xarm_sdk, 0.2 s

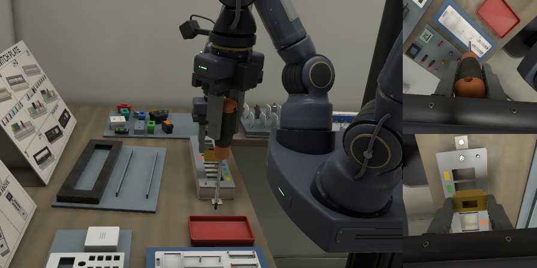R 328 -47 109, 0 -1 -100, 100 -1 0, 45. L 364 252 281, 0 0 -100, -79 -61 1, 33. Base. Camera 481 869 529, -12 -91 -38, -99 10 7
right.set_servo_cartesian([328.1, -46.6, 109.4, -179.8, 0.3, 89.6])
right.set_gripper_position(352)
left.set_servo_cartesian([363.6, 252.1, 280.9, 179.7, -0.1, -52.4])
left.set_gripper_position(255)
base.move(0.0, 0.0, 0.0)

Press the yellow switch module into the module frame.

right.set_servo_cartesian([320.9, -23.4, 95.5, -179.9, -0.1, 89.7])
right.set_gripper_position(276)
left.set_servo_cartesian([363.8, 252.4, 280.9, 179.7, -0.1, -52.4])
left.set_gripper_position(0)
